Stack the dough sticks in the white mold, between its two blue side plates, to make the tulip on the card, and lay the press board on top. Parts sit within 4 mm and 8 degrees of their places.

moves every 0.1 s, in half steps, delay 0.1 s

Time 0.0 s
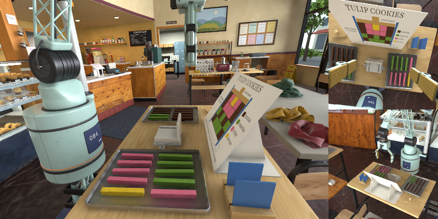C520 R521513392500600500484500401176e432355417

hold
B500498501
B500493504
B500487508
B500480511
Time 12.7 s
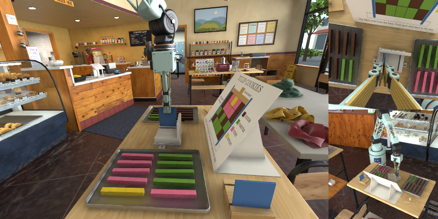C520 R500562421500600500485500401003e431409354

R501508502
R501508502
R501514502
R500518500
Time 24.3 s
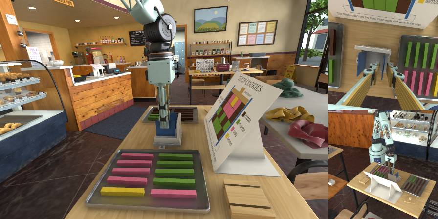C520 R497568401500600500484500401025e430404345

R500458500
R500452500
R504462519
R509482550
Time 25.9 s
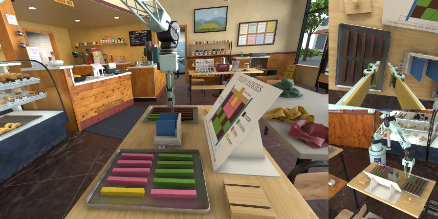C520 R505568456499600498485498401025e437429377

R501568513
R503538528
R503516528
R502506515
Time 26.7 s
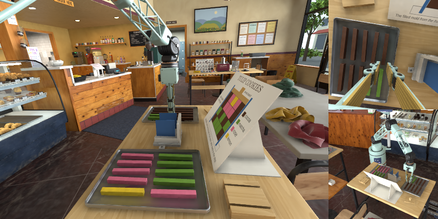C520 R506580461500600500485500401025e440437382

R501532502
R500522500
R500514500
hold
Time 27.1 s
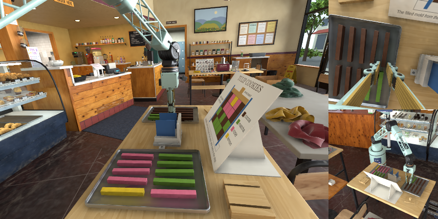C520 R506586461500600500485500401025e441440384

hold
R500500500500500500486
hold
hold
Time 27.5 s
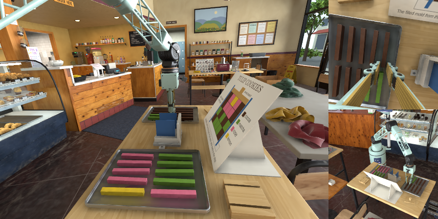C520 R506587461500600500485500401023e442440384

hold
R501496502
R500486500
R500474500
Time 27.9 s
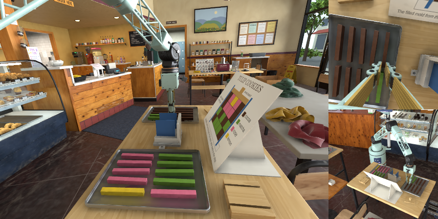C520 R506586461500600500485500401013e442440384

R500462500
R500462500
R500476500
hold
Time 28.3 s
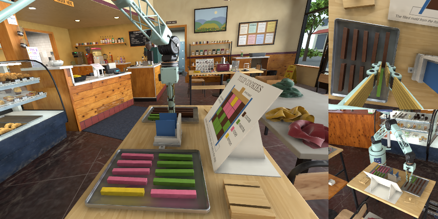C520 R506580461500600500485500401013e440437382

hold
hold
R479482477
R461462454
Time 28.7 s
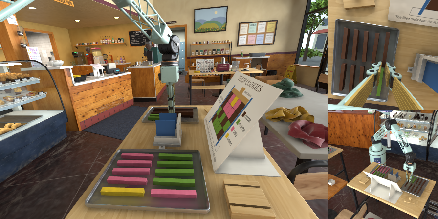C520 R506579461500600500485500401013e440437382

R446444437
R443444432
R441442428
R441440428
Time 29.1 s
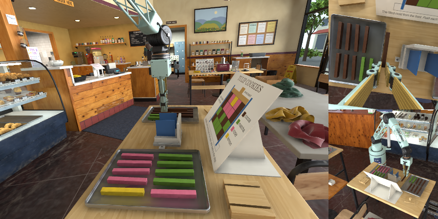C520 R494568447501600501485501401013e431421372

R442446425
R444452422
R452470412
R461492411
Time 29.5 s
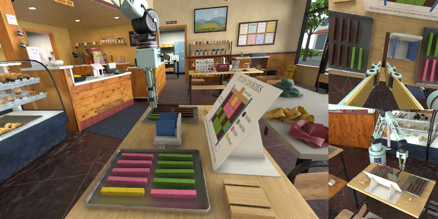C520 R482557430502600502485502401013e420405357

R475524435
R488550468
R498570492
R500572504
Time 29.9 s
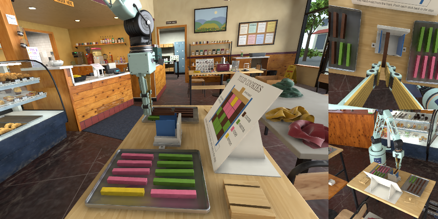C520 R478563419501600501485501401013e417400350

R501562509
R501550506
R508536505
R513528506
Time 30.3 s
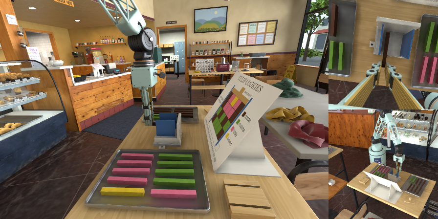C520 R478575420500600499485499401013e423407358

R515520505
R515516505
R514510503
R508504502
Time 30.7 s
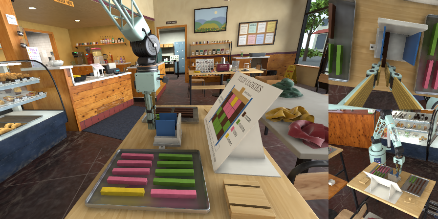C520 R481580421500600500485499401013e427411360

hold
hold
R500502500500500500508
hold
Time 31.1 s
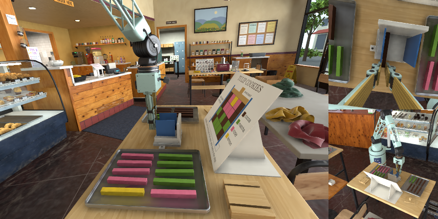C520 R482580422500600500485500401013e427411361

hold
hold
R498500501
R480496502
